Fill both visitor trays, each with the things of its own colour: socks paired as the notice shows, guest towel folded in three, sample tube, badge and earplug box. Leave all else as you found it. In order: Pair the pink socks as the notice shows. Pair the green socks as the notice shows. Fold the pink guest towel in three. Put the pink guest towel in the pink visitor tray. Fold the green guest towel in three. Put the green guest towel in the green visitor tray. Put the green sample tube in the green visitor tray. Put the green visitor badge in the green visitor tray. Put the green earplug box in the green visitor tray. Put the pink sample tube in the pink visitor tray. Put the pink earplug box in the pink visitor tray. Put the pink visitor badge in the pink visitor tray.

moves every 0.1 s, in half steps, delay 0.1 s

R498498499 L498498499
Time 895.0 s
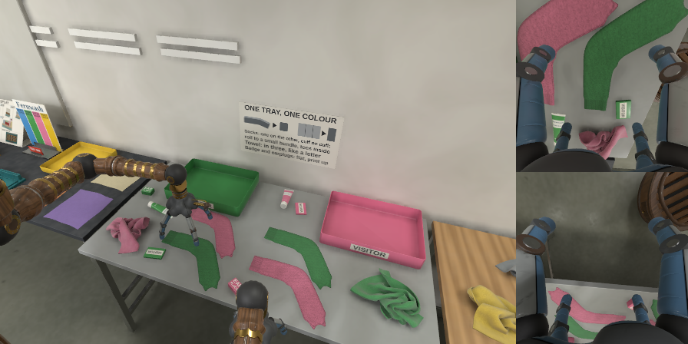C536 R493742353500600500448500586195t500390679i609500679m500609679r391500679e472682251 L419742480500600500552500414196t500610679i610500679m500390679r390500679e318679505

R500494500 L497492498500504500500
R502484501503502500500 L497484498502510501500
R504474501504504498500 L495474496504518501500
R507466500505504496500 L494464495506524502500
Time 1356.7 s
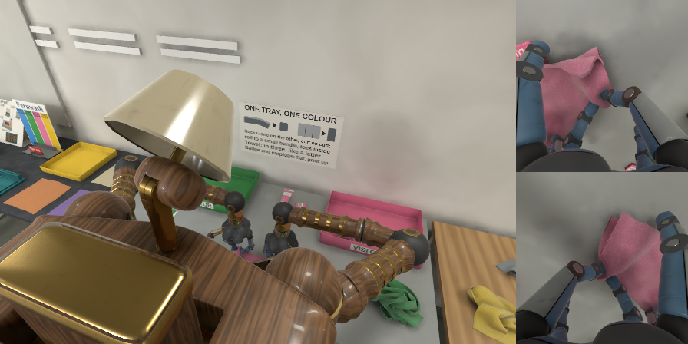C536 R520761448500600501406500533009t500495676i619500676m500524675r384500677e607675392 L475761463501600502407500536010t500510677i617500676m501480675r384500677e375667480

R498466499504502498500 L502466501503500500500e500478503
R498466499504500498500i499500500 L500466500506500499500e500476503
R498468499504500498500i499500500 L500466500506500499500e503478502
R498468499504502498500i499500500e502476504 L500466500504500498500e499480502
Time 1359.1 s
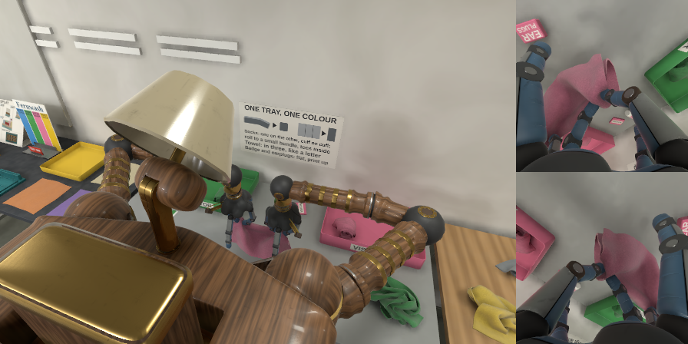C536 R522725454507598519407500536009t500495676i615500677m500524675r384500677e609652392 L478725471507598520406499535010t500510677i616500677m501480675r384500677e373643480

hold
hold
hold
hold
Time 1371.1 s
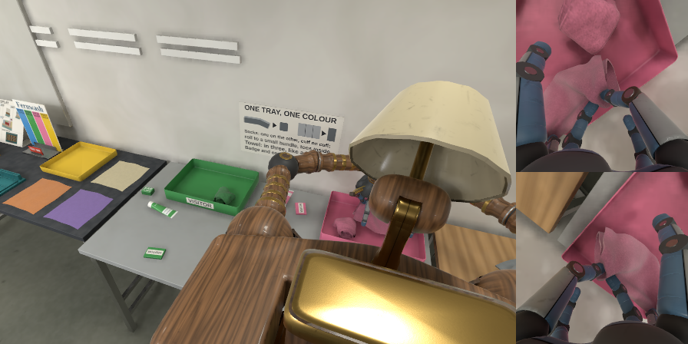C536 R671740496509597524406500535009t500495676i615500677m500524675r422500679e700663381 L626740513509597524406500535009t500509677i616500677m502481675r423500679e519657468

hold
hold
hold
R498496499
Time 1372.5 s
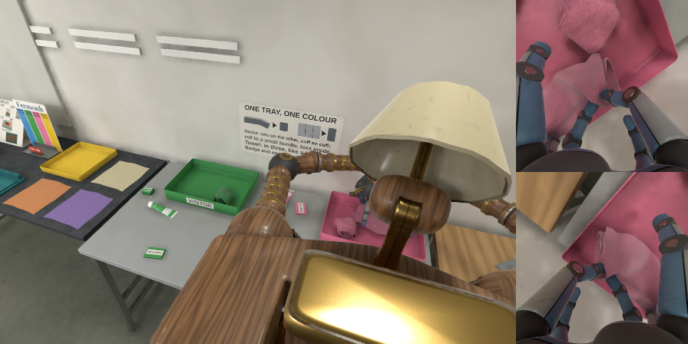C536 R671741496509597524406500535009t500495676i615500677m500524675r422500679e700664381 L626741514509597525406500535009t500509677i616500677m502481675r423500679e519657468

R500516510 L501518508498500499500
R502516511 L503516512
R502516514 L504514515
R504516515 L504514515500500500500
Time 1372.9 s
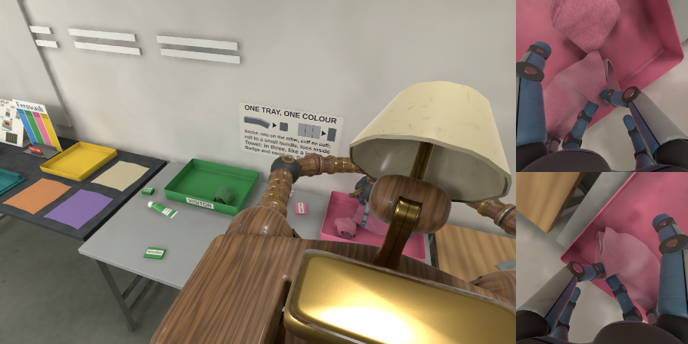C536 R672745499509597524407500536009t500495676i615500677m500524675r422500679e699666383 L627745516509597523406500535009t500509677i616500677m502481675r423500679e522660468

R505514516498500499500 L504516515
R504514515 L504516515
R501514516 L503514517500500500500
R504514515 L504514515
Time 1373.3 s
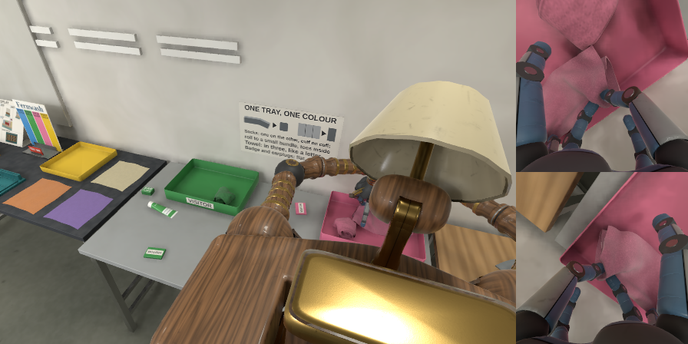C536 R674749503509597523406500535009t500495676i615500677m500524675r422500679e695668386 L628749520509597523406500535009t500509677i616500677m502481675r423500679e525663467

R505514516500500500500 L504514515500500500500
R504514515 L502514514
R504514515500500500500 L504514515500500500500
R504514515e477506525 L504516515
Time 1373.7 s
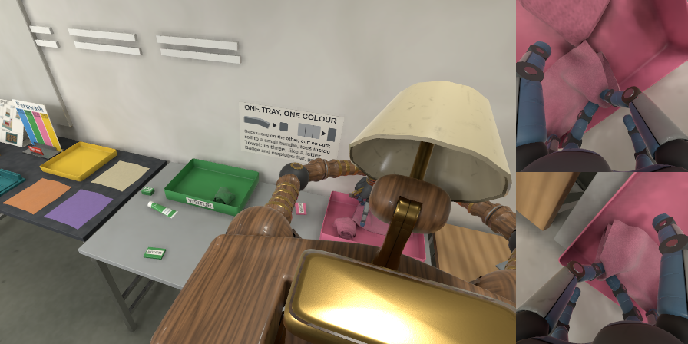C536 R675753507509597523406500535009t500495676i615500677m500524675r422500679e692671389 L630753524508597522406500535009t500509677i616500677m502481675r423500679e529666465

R503516517500500500500 L504514515500500500500
R504514515 L505514514
R504514515 L502516514
R502514514500500500500 L502516514500500500500
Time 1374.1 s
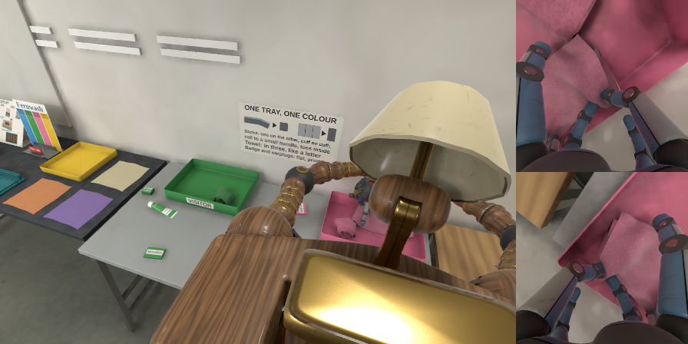C536 R677757511508597522406500535009t500495676i615500677m500524675r422500679e689672393 L631757528508597521406500535009t500509677i616500677m503481675r423500679e535669463

R502512511498500499500 L503512512
R502510511 L500508510
R501506508 L500506507
R501504506 L499504504
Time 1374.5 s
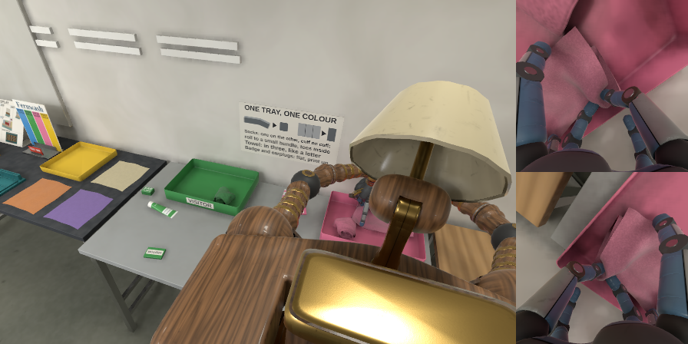C536 R678760514508597521406500535009t500495676i615500677m500524675r422500679e685674396 L633760531508598521407500536009t500509677i616500677m503481675r423500679e539671461

L498502499
hold
hold
hold
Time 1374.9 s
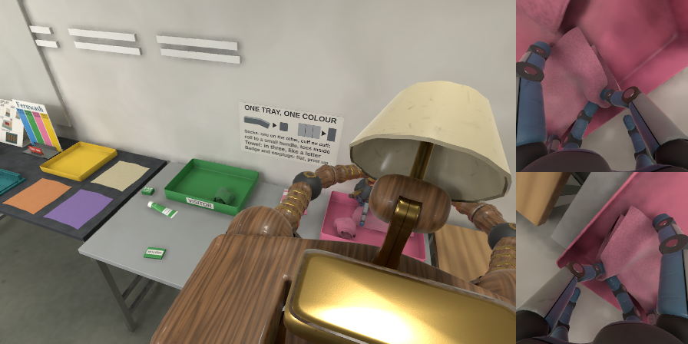C536 R678761515508597521406500535009t500495676i615500677m500524675r422500679e684674397 L633761532508597521407500535009t500509677i616500677m503481675r423500679e541672460

hold
Lt500505500m497492504
hold
Lt500505500
Lt500506500m499494501
Lt500506500
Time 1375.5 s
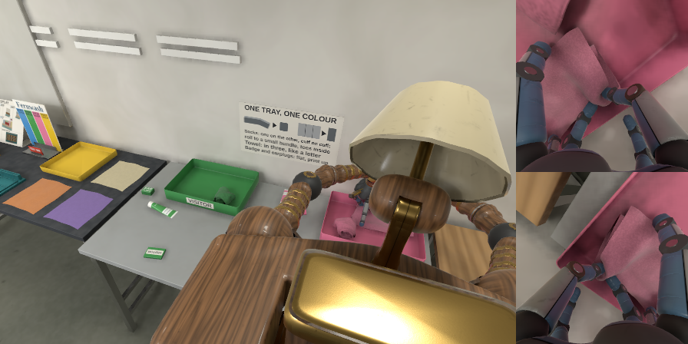C536 R678761515508597521406500535009t500495676i615500677m500524675r422500679e684674397 L633761532508597521406500535021t500514677i616500677m500474678r423500679e541672460

Lt500506500
Lt500506500
Lt500505499
Lt500505499
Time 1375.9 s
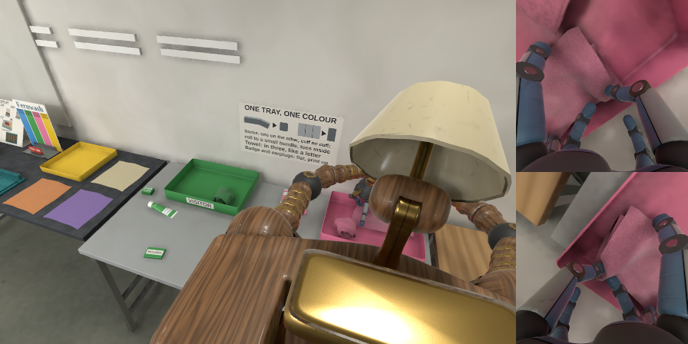C536 R678761515508597521406500535009t500495676i615500677m500524675r422500679e684674397 L633761532508597521406500535032t500521677i616500677m500470679r423500679e541672460

Lt500505499
Lt500507500
Lt500508501
Lt500509501
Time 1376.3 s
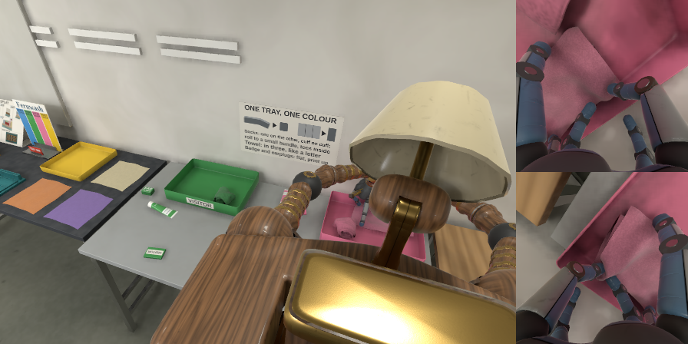C536 R678761515508597521406500535009t500495676i615500677m500524675r422500679e684674397 L633761532508597521406500535038t500528676i616500677m500470679r423500679e541672460

Lt500510502
Lt500510502
L497496498498500499500t500508501
hold
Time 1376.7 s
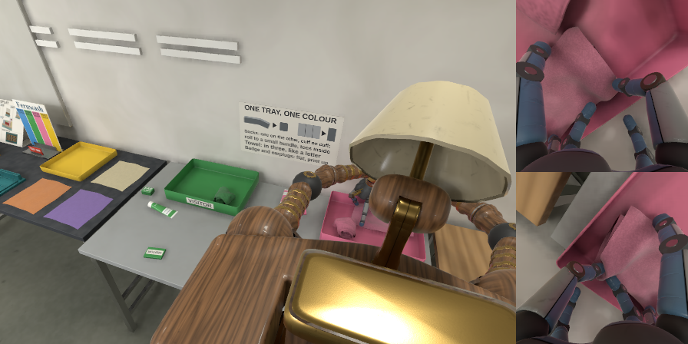C536 R678761515508597521406500535009t500495676i615500677m500524675r422500679e684674397 L633761532508597521406500535050t500540678i616500677m500470679r423500679e541672460

L495498496500500500500
hold
hold
Rt500495500m500505503
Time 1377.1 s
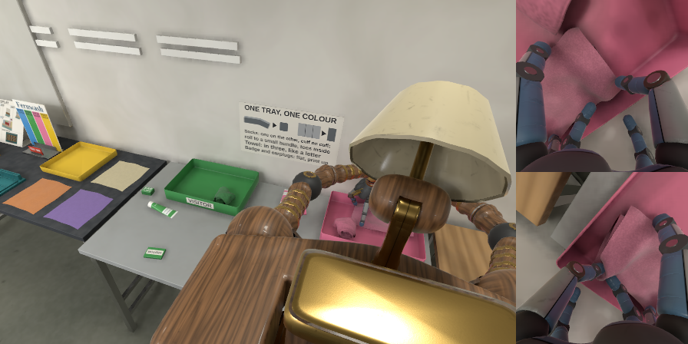C536 R678761515508597521406500535009t500495676i615500677m500524675r422500679e684674397 L633761531508598521407500535055t500544679i616500677m500470679r423500679e540672460

hold
Rt500495500
Rt500495500m500503501
Rt500494500
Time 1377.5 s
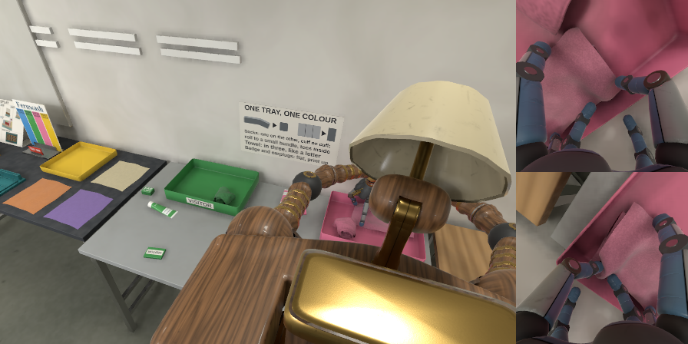C536 R678761515508597521406500535019t500490677i615500677m500529678r422500679e684674397 L633761531508598521406500535055t500544679i616500677m500470679r423500679e540672460

Rt500494500
Rt500494500
Rt500494500
Rt500494499
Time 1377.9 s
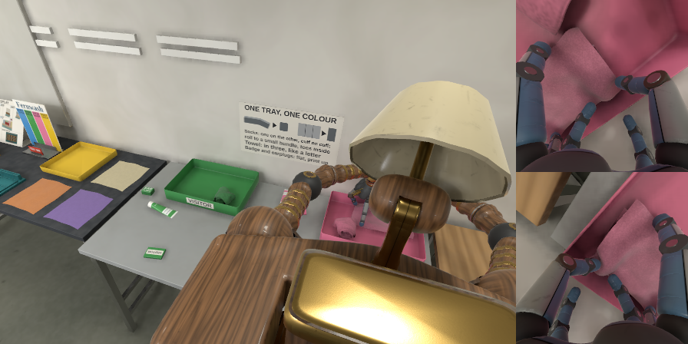C536 R678761515508597521406500535028t500482677i615500677m500530679r422500679e684674397 L633761531508598521406500535055t500544679i616500677m500470679r423500679e540672460

Rt500495499
Rt500495499
Rt500493500
Rt500492501
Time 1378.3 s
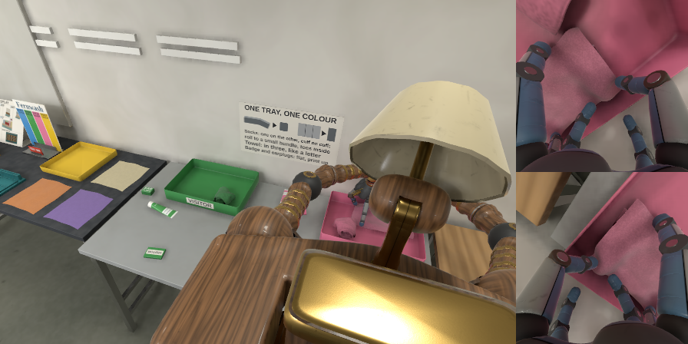C536 R678761515508597521406500535034t500476676i615500677m500530679r422500679e684674397 L633761531508598521406500535055t500544679i616500677m500470679r423500679e540672460

R498494496t500491502 L493496500
R499488494t500490502 L489492502
R500482493t500490502 L487486501e503492500
R499478494t500490501 L487480498
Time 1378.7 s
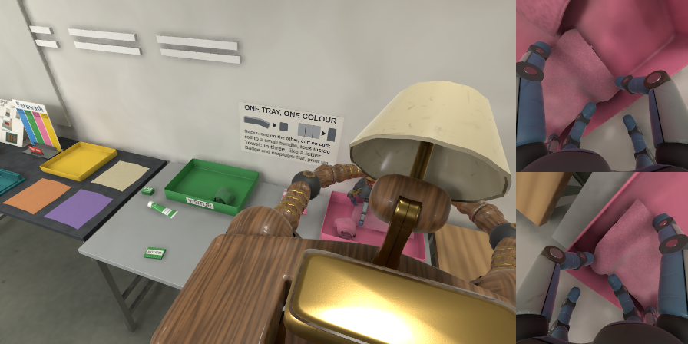C536 R678760514508597521406500535046t500464678i615500677m500530679r422500679e685674396 L632761532508598521406500535055t500544679i616500677m500470679r423500679e540672461

R497474493499500502500t500493501 L488474496
R496474492 L488474496
R497474490497500500500 L487474493497500500500
R495474489t500499500 L489474492
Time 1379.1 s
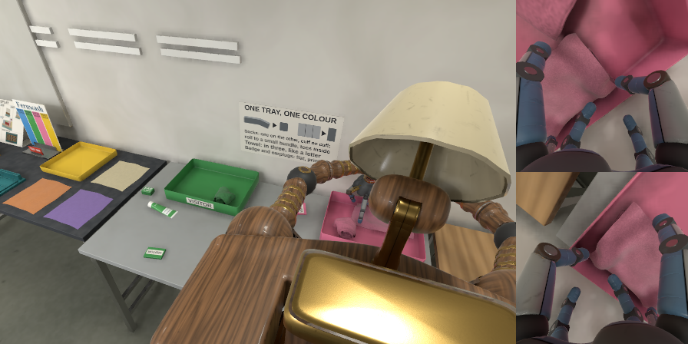C536 R678755513508598521406500535054t500456679i615500677m500530679r422500679e687672395 L629756532508598521406500535055t500544679i616500677m500470679r423500679e536668463

R493474490497500500500e495484506 L490474490497500500500
R493476490496500502500 L490472490497500500500
R494474491496500502500 L490472490496500502500
R495476489496500502500 L487474491496500502500
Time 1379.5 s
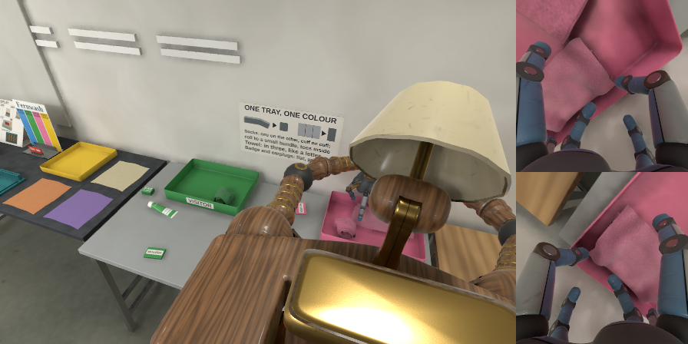C536 R677750511507598518406500535055t500455679i615500677m500530679r422500679e688668395 L628750530507598519406500535055t500544679i616500677m500470679r423500679e533665464

R495476489496500502500 L488476489496500502500
R494476488 L488476489496500502500
R494474488497500500500 L491474489496500502500
R495474489494500501500 L490474490e506488499
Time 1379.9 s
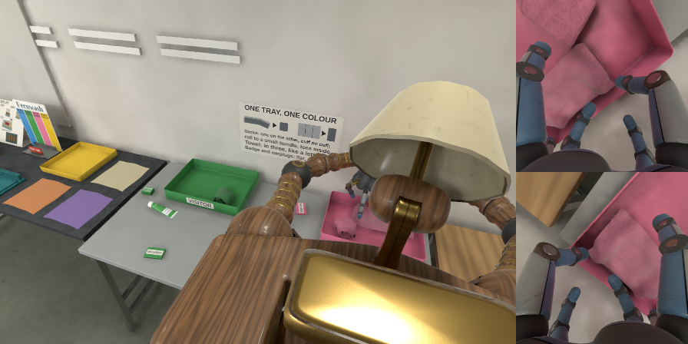C536 R677745509506599516406500535055t500455679i615500677m500530679r422500679e689666394 L626745528506599516406500535055t500544679i616500677m500470679r423500679e531663465

R494478491 L491476491497500500500e504488498
R494482491497500500500 L490482493496500499500
R497486493497500500500 L492486494
R496490495 L494488495499500502500
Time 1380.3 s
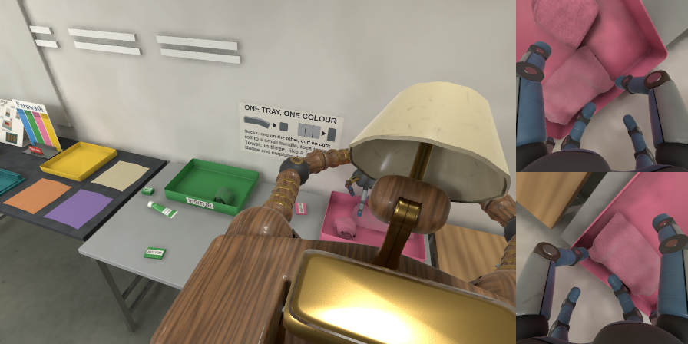C536 R676741507505599514406500535055t500455679i615500677m500530679r422500679e689664394 L624741527505599514406500535055t500544679i616500677m500470679r423500679e529660466

L496492495499500502500
R497496498
hold
hold
R499490487506500499500 L494492491507500497500
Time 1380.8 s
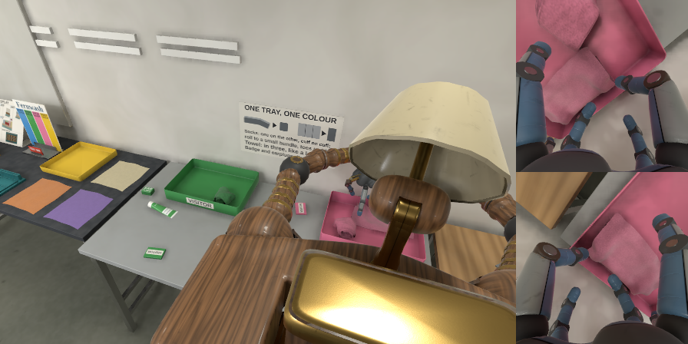C536 R676740507505599513406500535055t500455679i615500677m500530679r422500679e689663394 L624740526505599513406500535055t500544679i616500677m500470679r423500679e529659466

R498484476512500497500 L490486480512500494500
R498480472515500493500e533490465 L486482475514500495500
R497482470514500495500 L489482475514500495500
R498484472514500495500 L489484477514500495500
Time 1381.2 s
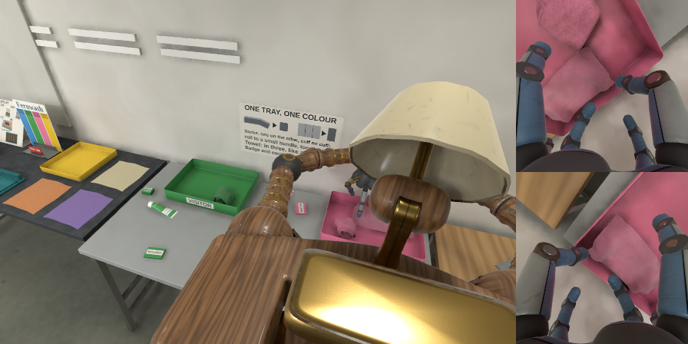C536 R676738503508598520406500535055t500455679i615500677m500530679r422500679e696662387 L623738523507598521406500535055t500544679i616500677m500470679r423500679e521657468

R499488474512500497500 L488488479512500494500
R498490486508500499500 L493492485e486496502
L496496495501500498500e503496500
hold
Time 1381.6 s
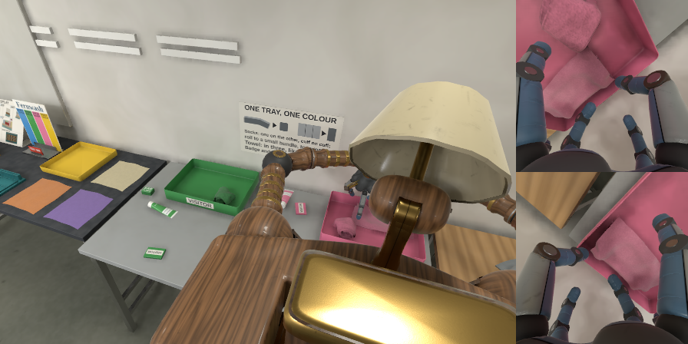C536 R676735499511595529406500535055t500455679i615500677m500530679r422500679e702661379 L621735519511595529406500535055t500544679i616500677m500470679r423500679e514654469

hold
hold
hold
Lt500496501i496500502m500500501r502500502
L497498498t500481502i480498509m500500505r511499506
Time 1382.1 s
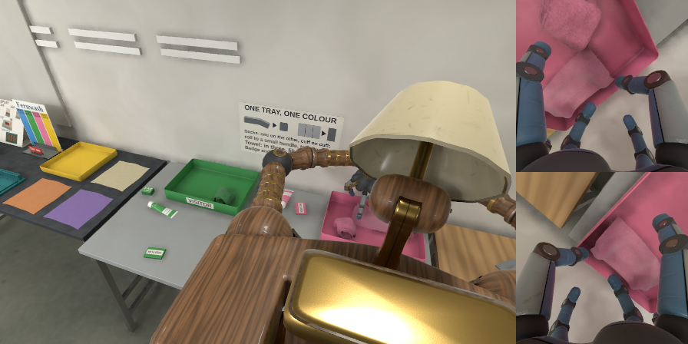C536 R676735499511595529406500535055t500455679i615500677m500530679r422500679e702661379 L621735520511595529406500535055t500544679i616500677m500470679r423500679e514654470

Lt500456497i453496514m500501507r526498510
Lt500437484i427495511m499500508r536497509
Lt500444478i441496506m499501505r534497505
Lt500467482m499502502r525498501
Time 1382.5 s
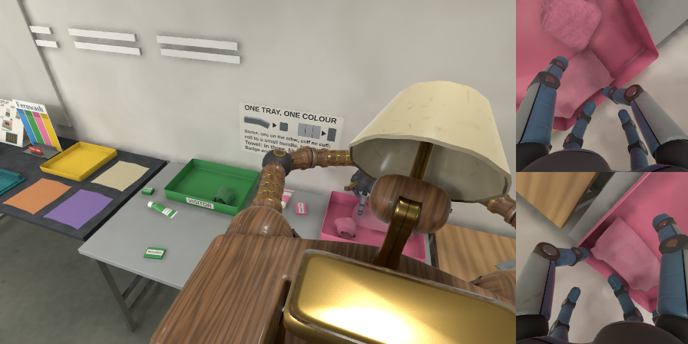C536 R676735499511595529406500535055t500455679i615500677m500530679r422500679e702661379 L621735519511595529406500535016t500504678i577497690m500469686r442498688e514654469

Lt500486489m500505500
Lt500496497i495500499m500505498r508500499
Lt500504503i483502489m500510490r508501491
Lt500511508i489504470m501506471r507503471
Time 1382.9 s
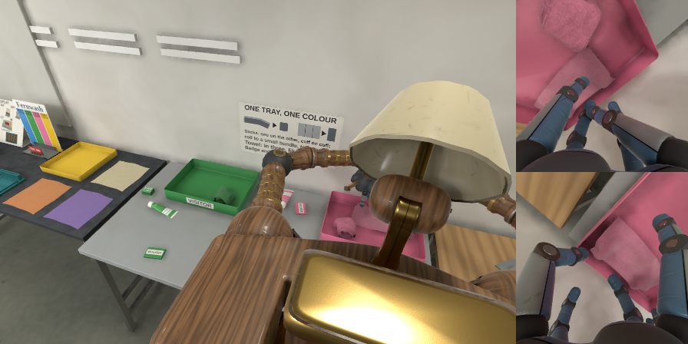C536 R676735499511595529406500535055t500455679i615500677m500530679r422500679e702661379 L621735519511595529406500535000t500474662i540495691m499468689r466496689e514654469

Lt500527517i497505449m501499452r499503451
Lt500523515i508503455m501495450r492502456
Lt500522514i511502470m501501462
Lt500508504i506501492m500495489
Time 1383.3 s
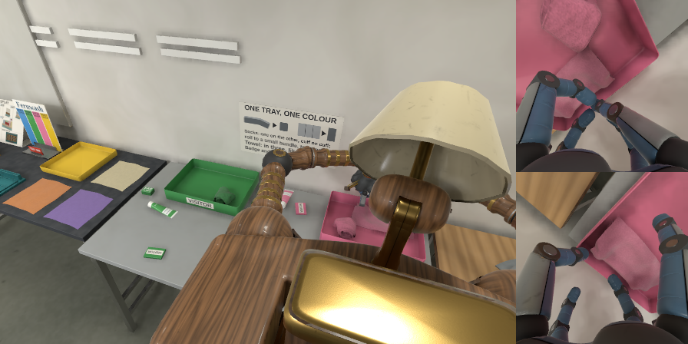C536 R676735499511595529406500535055t500455679i615500677m500530679r422500679e702661379 L621735519511595529406500535002t500493675i527499644m500471647r474499645e514654470

Li503500496m500496497r496501496
Lt500502501i501500498m500498498r497500496
Rt500504501i496500502m500500501r503500502
Rt500520502i478502509m500500505r513501507 Lm500500499r499500498
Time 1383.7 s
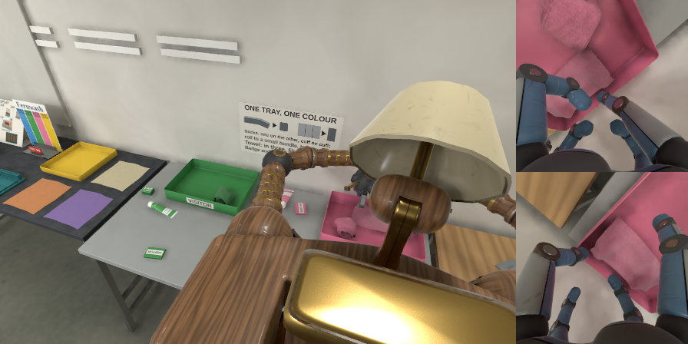C536 R676735499511595529406500535055t500455679i615500677m500530679r422500679e702661379 L621735519511595529406500535015t500500679i534500633m500466633r467500634e514654470

Rt500545497i451503514m500499507r529502511
Rt500563484i436505512m500500508r538503509
Rt500552480i441504505m500499505r536503504
Rt500530484m500498502
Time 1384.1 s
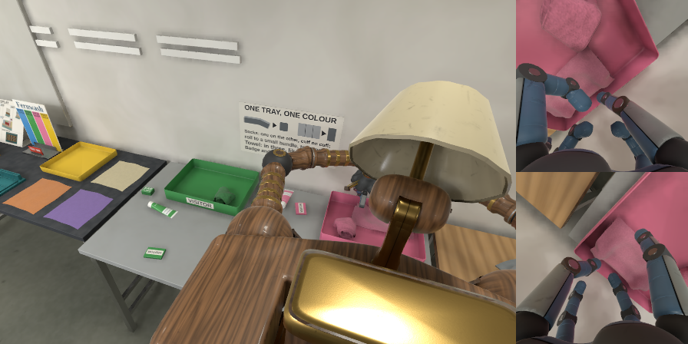C536 R676735499511595529406500535016t500496678i576503691m500531686r443502689e702661379 L621735519511595529406500535015t500500678i534500632m500465632r466500632e514654469

Rm500495500r514501499
Ri492500498m500495498r507500498
Rt500497503i484498489m500493490r515499488
Rt500486510i490496470m500495470r506498470
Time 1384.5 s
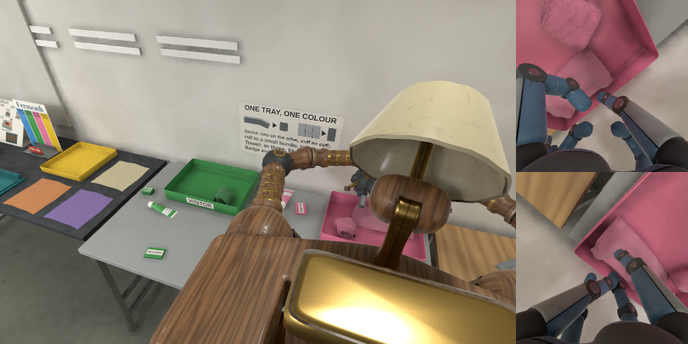C536 R676735499510595529406500535000t500524664i539505690m500531688r468503689e702661379 L621735519511595529406500535015t500500678i534500632m500465632r466500632e514654469

Rt500479514i494495451m500499452r496497451
Ri509497453m500504452r487497458
Rt500480513i511498474m501496461
Rt500494502m501506489
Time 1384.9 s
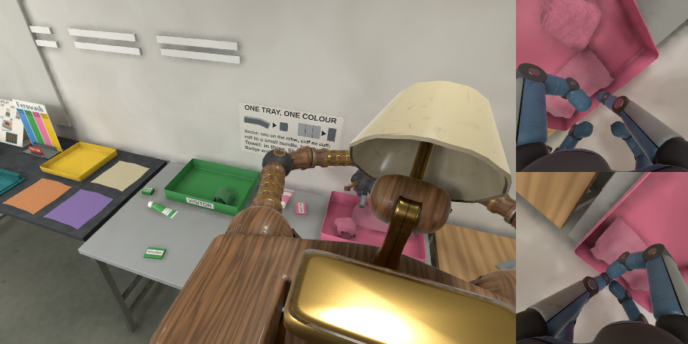C536 R676735499510595529406500535000t500509674i525500644m499528648r474500644e702661379 L621735519511595529406500535015t500500678i534500632m500465632r466500632e514654469

Rt500495502i504500496m500505497r495500496
Rt500496502i502500496m500504498r497500496
R500500500 L497500500
R500504503 L499504504
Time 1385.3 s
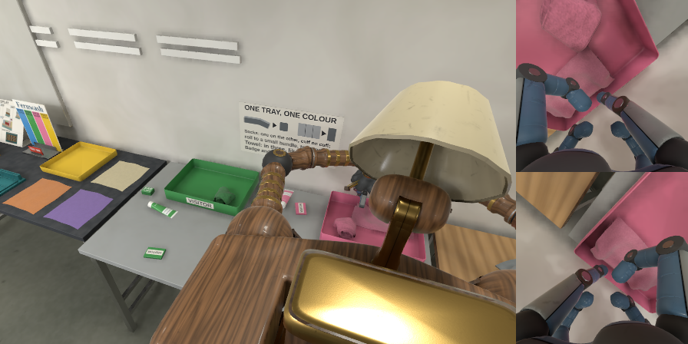C536 R676735499510595529406500535013t500501678i533500633m500534633r466500634e702661379 L621735519511595529406500535015t500500678i534500632m500465632r466500632e514654469

R501510508 L501510508
R502516514 L502516514
R504520518501500498500 L503520517
R506520519 L504520518503500500500
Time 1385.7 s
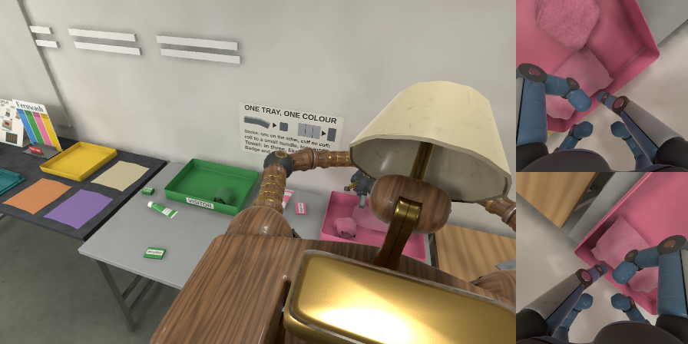C536 R677738501510595529406500535015t500500679i534500632m500535632r466500632e701663380 L622738522511595529406500535015t500500678i534500632m500465632r466500632e515656469

R507520517 L503520520
R505520516 L503520520
R505522516503500500500 L503522520
R507522517 L503522520
